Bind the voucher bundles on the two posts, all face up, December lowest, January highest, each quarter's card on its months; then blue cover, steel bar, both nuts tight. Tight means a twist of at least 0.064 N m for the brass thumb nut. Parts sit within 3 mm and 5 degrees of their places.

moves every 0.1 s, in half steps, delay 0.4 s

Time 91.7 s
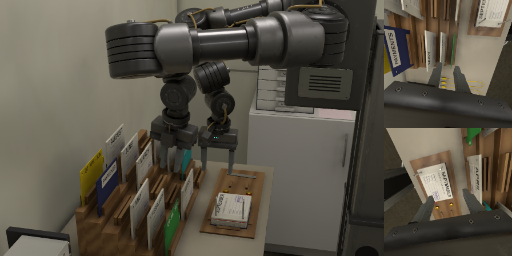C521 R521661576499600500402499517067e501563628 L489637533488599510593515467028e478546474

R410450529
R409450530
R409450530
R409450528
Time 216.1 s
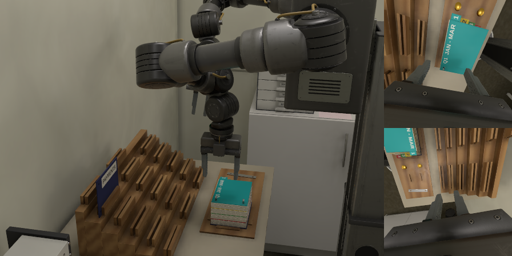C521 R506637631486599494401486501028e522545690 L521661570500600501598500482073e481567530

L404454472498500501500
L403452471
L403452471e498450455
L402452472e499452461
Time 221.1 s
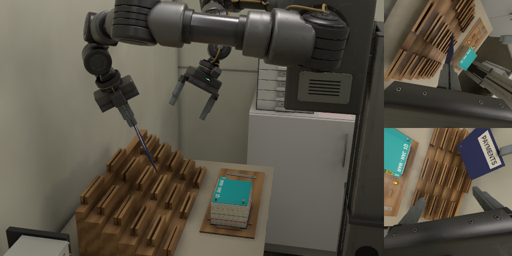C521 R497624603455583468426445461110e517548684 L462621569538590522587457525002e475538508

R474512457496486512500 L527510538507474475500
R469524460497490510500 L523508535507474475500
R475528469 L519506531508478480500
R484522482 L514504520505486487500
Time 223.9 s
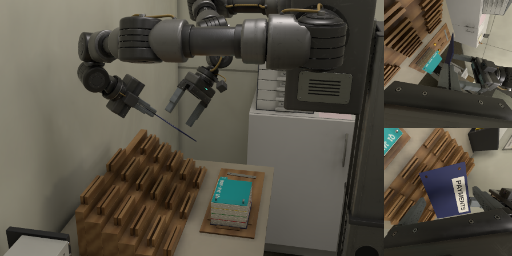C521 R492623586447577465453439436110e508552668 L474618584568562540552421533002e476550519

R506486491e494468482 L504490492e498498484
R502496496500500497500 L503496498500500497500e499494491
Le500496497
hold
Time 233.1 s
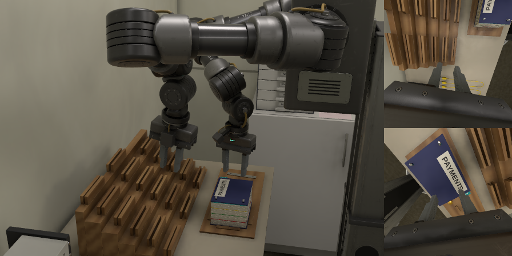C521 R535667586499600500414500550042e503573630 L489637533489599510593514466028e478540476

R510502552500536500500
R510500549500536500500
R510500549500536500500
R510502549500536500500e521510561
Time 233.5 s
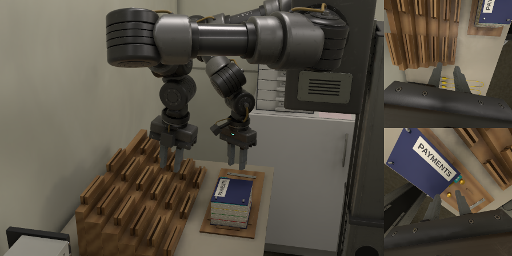C521 R536667596499600500428500570034e503573641 L489637533489599510593514466028e478540476

R511502551500536500500
R510500552500536500500
R509500550500536500500
R510500549500536500500
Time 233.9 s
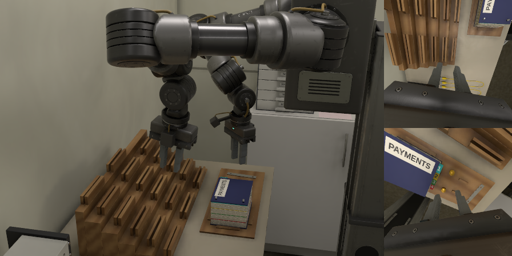C521 R539667608499600500452500588034e506574653 L489637533489599510593514466028e478540476

R510500549500536500500
R509502550500536500500
R510502552500536500500
R511506551500536500500
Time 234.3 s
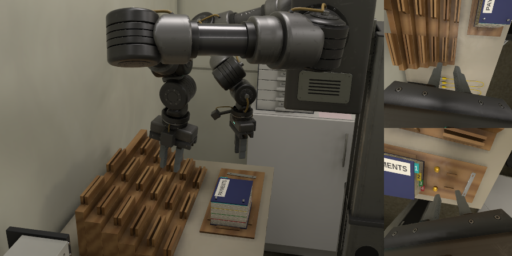C521 R541667619500600500478500598034e511575666 L489637533489599510593514466028e478540476

R510526549500536500500
R508550546500534500500
R507576534500524500500
R504590519500512500500
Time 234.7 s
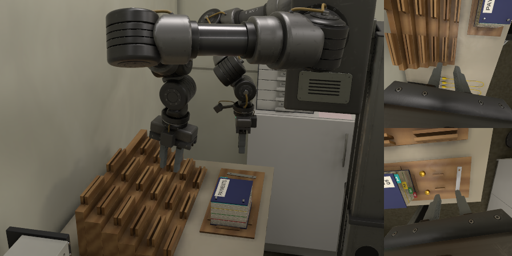C521 R543668630500600500505500600034e519574680 L489637533489599510593514466028e478540476

R501582509500506500500
R500560503
R500530500
hold
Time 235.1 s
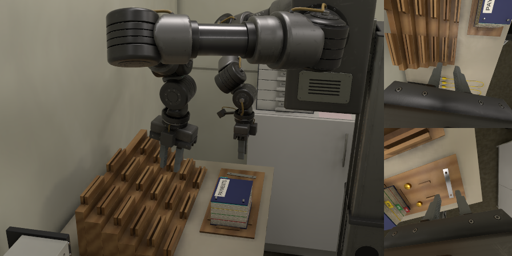C521 R544680638500600500526500597034e532580692 L489637533489599510593514466028e478540476

hold
R500514497500498500500
R501530494
R502530496
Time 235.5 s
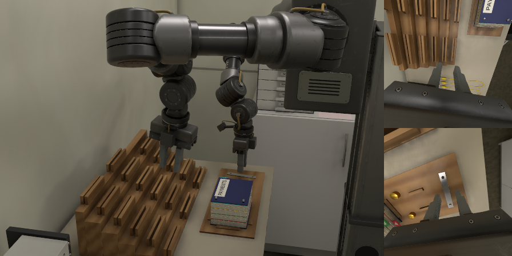C521 R544691639500600500528500596034e538588693 L489637533489599510593514466028e478540476

R499522498
R500512500
hold
hold
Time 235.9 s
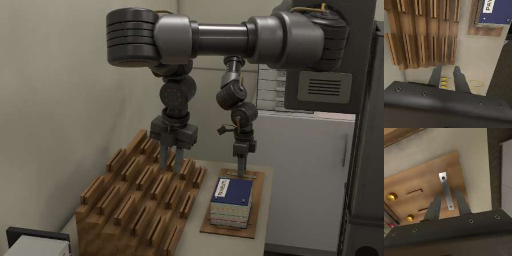C521 R544695638500600500527500596034e538590692 L489637533489599510593514466028e478540476

R500500500500500500466
hold
hold
hold
hold
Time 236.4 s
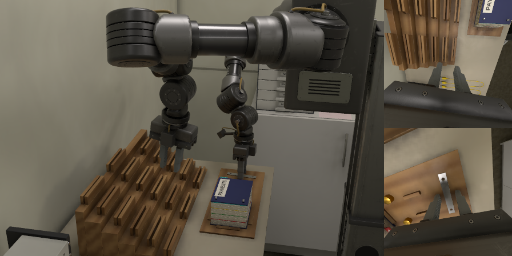C521 R544697638500600500527500596034e539592692 L489637533489599510593514466028e478540476

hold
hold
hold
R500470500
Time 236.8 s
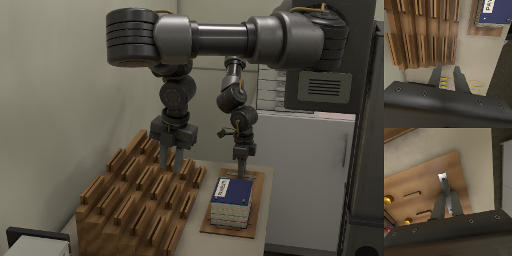C521 R544697638500600500527500596015e539592692 L489637533489599510593514466028e478540476

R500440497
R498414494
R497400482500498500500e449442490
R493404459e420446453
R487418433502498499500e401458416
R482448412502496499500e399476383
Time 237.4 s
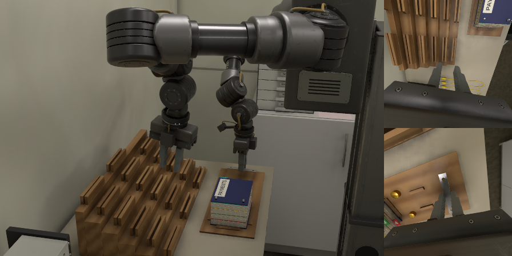C521 R544689638500600500527500596015e538589693 L489637533489599510593514466028e478540476

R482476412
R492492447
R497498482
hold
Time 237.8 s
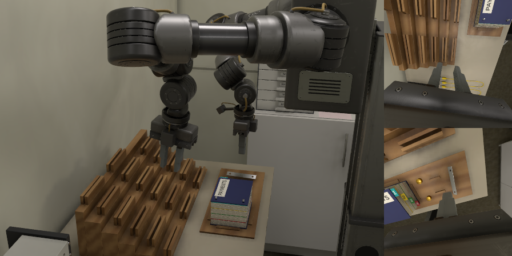C521 R542670628499600499525501597000e524578684 L489637534489599510593514466028e478540476

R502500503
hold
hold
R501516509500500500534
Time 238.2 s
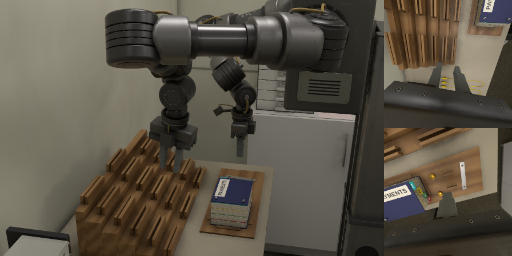C521 R540668618500600500525500597000e513577669 L489637533489599510593514466028e478540476

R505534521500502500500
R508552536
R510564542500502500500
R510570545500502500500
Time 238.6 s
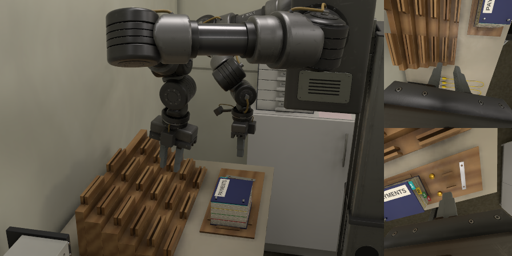C521 R541668618500600500524500597000e513577669 L489637533489599510593514466028e478540476

R507566541500502500500
R507552534500502500500
R505536524
R502518513
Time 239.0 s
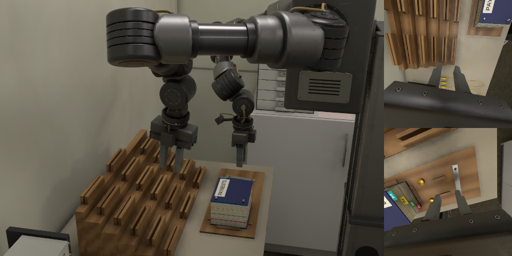C521 R542681626500600500526500597034e522585678 L489637534489599510593514466028e478540476

hold
hold
hold
R499516498500502500500e499506496
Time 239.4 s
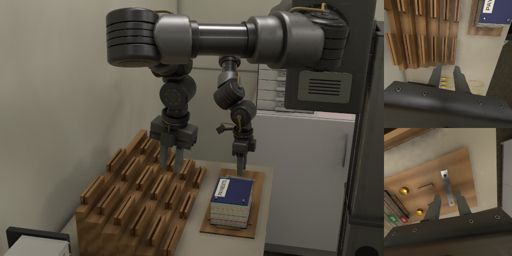C521 R543691632500600500527499596034e533590687 L489637533489599510593514466028e478540476

R499530498
R500532500
R500522500
R500512500
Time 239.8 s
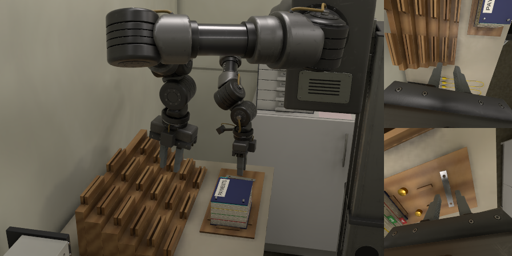C521 R543691632500600500527500596034e534591687 L489637533489599510593514466028e478540476

hold
R500500500
R500500500500500500466
hold
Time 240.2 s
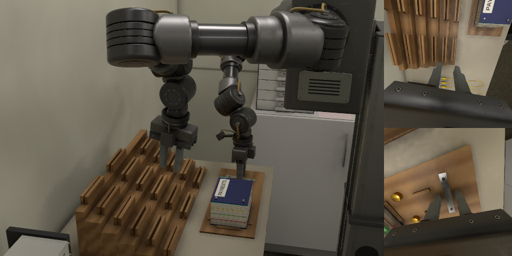C521 R543697632500600500528500596034e535594686 L489637533489599510593514466028e478540476

hold
hold
hold
hold
hold
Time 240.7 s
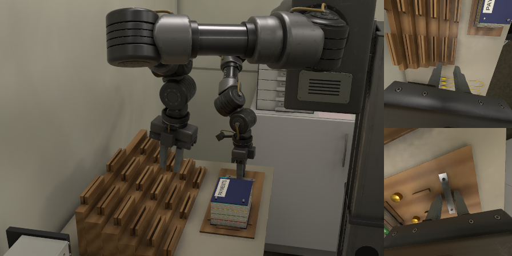C521 R543697632500600500528500596021e535594686 L489637533489599510593514466028e478540476

hold
R500474500
R502444499
R499418496
R498404487e452444488
R493406466e429444455
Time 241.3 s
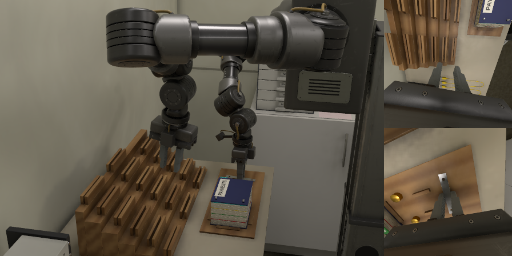C521 R543697632501600500528500596015e535594686 L489637533489599510593514466028e478540476

R489418444502498499500e416454423
R483442421502496499500e414470392
R481468403502496499500e423484374
R480490396500496500500e441498372
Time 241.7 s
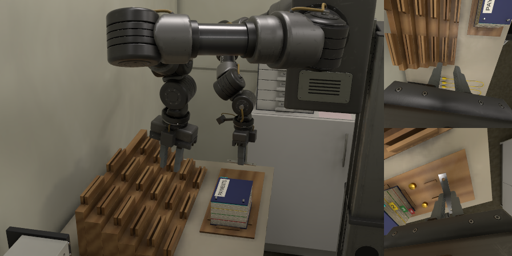C521 R543679630500600500528500596015e529585687 L489637534489599510593514466028e478540476

R480502396500496500500e456502379
R482506395500496500500e461490376
R480506396500496500500e472486380
R480508396500494500500e485496396
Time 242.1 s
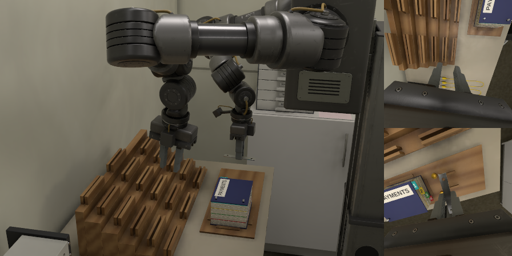C521 R540668613500600500526500597015e512578666 L489637533489599510593514466028e478540476

R481508393e496508405
R482508395498496501500e501506408
R481506401498496501500
R484506418500496500500
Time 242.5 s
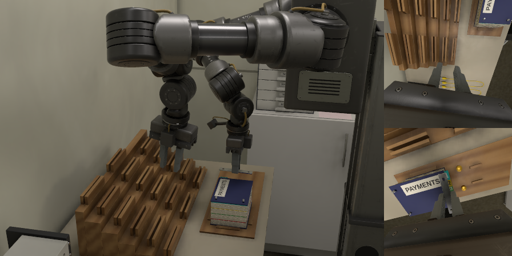C521 R536670593500600501523499597015e504577639 L489637533489599510593514466028e478540476

R489504439
R494502467498498501500
hold
hold
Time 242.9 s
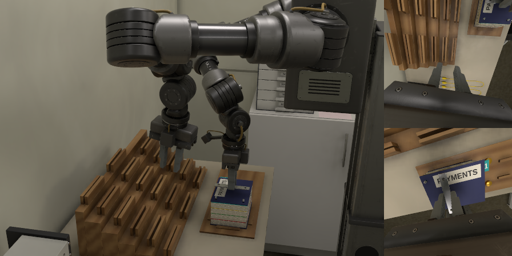C521 R532672569500600501519499598015e505578619 L489637533489599510593514466028e478540476

hold
hold
hold
R498502487
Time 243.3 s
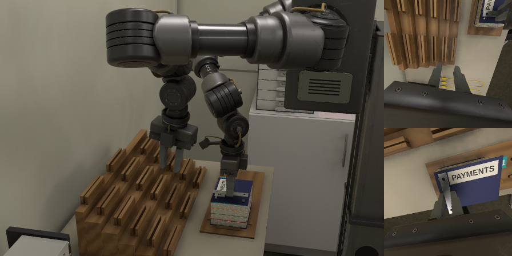C521 R531672563500600500518500598015e506578612 L489637533489599510593514466028e478540476

R495504479
R498504484
R499506496
R500508500
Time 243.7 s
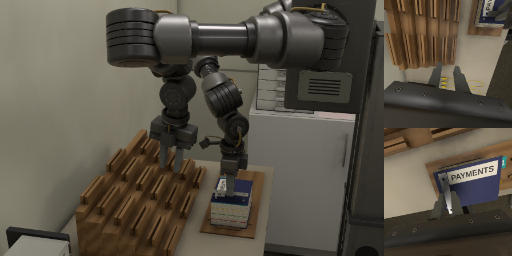C521 R530672563500600500518500598015e506578613 L489637533489599510593514466028e478540476

R500510500
R501514502
R501518502500500500515
R500514500
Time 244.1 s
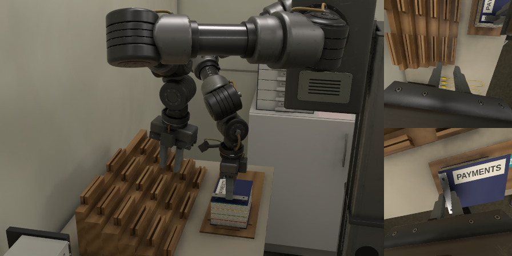C521 R530673560500600500518500598015e507579610 L489637533489599510593514466028e478540476

hold
hold
hold
hold
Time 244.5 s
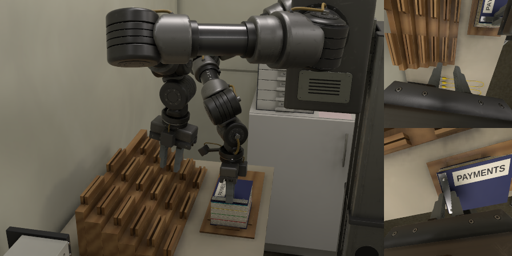C521 R530677560500600500518500598016e507581610 L489637533489599510593514466028e478540476

R500500500500454500500e498498501
R500496500500416500504e497494500
R500482500500434500500
R500466503500472500500
R501458519500482500500
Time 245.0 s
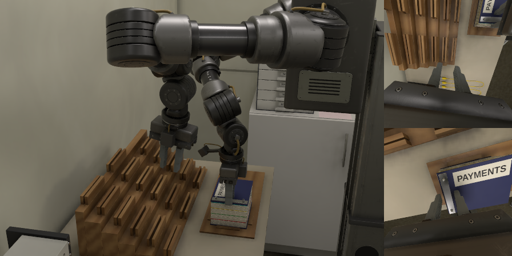C521 R530677560500600500515500599030e508582610 L489637533489599510593514466028e478540476

R502462540500474500500
R500476562500468500500
R500492576500466500500
R501500580500466500500
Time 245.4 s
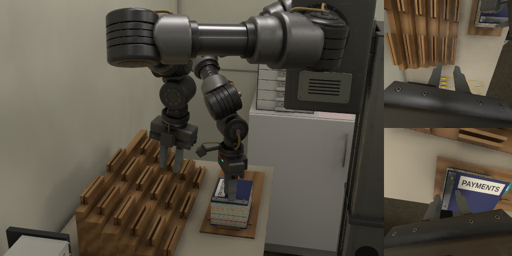C521 R530672561500600500475500597034e506578610 L489637533489599510593514466028e478540476

R502500582500464500500
R499500582502464499500
R500500579502466499500
R501500580500466500500
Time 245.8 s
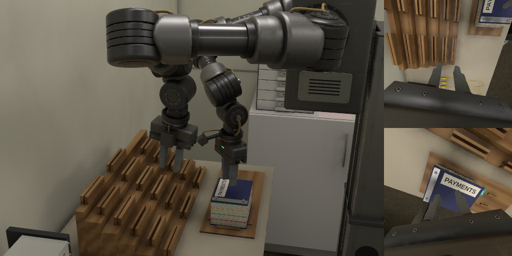C521 R530668574499600500453500588034e503573620 L489637533489599510593514466028e478540476

R501502580499466498500
R500510579500466500500
R500524573500466500500
R501546553500466500500e533540567
